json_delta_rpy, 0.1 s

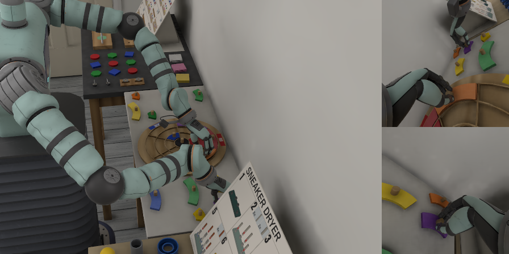R 557 -321 25, 0 0 -100, 94 -35 0, 10, tips 13 27 105, 20 50 106, 6 50 106. L 546 -97 39, 9 -16 -98, -72 67 -18, 5, tips 12 -31 105, 20 -49 105, 5 -48 105. Base. Camera 244 -1246 1051, 17 78 -61, 98 -20 3

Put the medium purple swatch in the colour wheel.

{"right": {"grip": 0.06, "thumb": {"thumb_x": 0.1, "thumb_y": 5.2, "thumb_z": -2.1}, "index": {"index_x": 0.1, "index_y": -2.0, "index_z": -0.8}, "middle": {"middle_x": 0.0, "middle_y": -3.7, "middle_z": -0.1}}, "left": {"position": {"x": -0.3, "y": 0.3, "z": -0.2}, "rotation": {"roll": 0.5, "pitch": 0.1, "yaw": 0.0}, "grip": 0.00}}
